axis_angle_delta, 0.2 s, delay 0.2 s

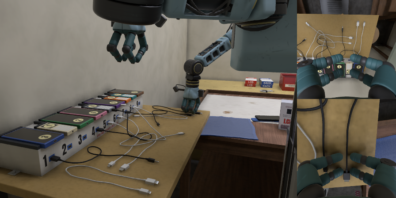R 311 -341 843, 3 0 -100, -10 -99 0, 13, tips 19 -14 109, 19 15 109, -19 15 109, -19 -15 109. L 365 194 1127, 7 0 -100, -1 100 0, 12, tips 19 14 109, 19 -14 109, -19 -14 109, -19 15 109. Base. Camera 79 779 1199, 36 -90 -24, -93 -37 -1

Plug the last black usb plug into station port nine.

right position: 0.0 0.1 -0.2; rotation: 0.35 -0.91 0.23 0.1; gripper: 0.3; thumb: 0.0 0.5 0.0; index: 0.0 -0.5 0.0; middle: 0.0 -0.4 0.1; ring: 0.0 0.4 0.1
left position: 0.0 0.0 0.0; gripper: 1.3; thumb: 0.0 0.0 0.0; index: 0.0 0.0 0.0; middle: 0.0 -0.1 0.0; ring: 0.0 0.0 0.0
base: 0.0 0.0 0.0
